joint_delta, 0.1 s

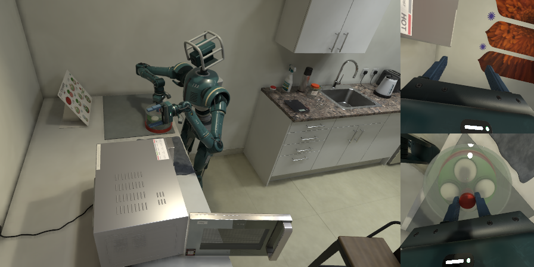R joints 85 45 -83 139 91 -95 -33, 283 -136 1057, -1 0 -100, 80 59 -1, 35. L joints 43 44 -12 125 23 -70 122, 560 291 1309, 100 -2 -9, 9 -2 100, 88. Torso joints 481. Base. Camera 1051 1314 2056, -51 -63 -59, -82 56 11

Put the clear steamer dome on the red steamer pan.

R492501493500486504498475 L500500499499500500500500 B500500500
